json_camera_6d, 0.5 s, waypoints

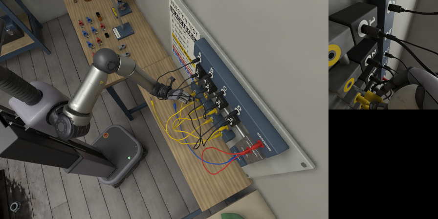R 126 -38 826, 89 46 4, 9 -8 -99, 3, tips 13 29 104, 14 51 105, 6 38 54, -8 36 48. Base. Camera 1819, -8 -38 -92
{"arm": {"position": [0.126, -0.038, 0.826], "rotation": [0.455, -0.883, 0.117, 0.093, -0.083, -0.992], "gripper": 0.003, "thumb": [0.013, 0.029, 0.104], "index": [0.014, 0.051, 0.105], "middle": [0.006, 0.038, 0.054], "ring": [-0.008, 0.036, 0.048]}, "base": [0.000, 0.000, 0.000]}

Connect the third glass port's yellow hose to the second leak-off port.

{"arm": {"position": [0.134, -0.042, 0.827], "rotation": [0.463, -0.878, 0.121, 0.098, -0.085, -0.992], "gripper": 0.000, "thumb": [0.013, 0.035, 0.102], "index": [0.015, 0.045, 0.104], "middle": [0.006, 0.038, 0.053], "ring": [-0.008, 0.035, 0.047]}, "base": [0.000, 0.000, 0.000]}
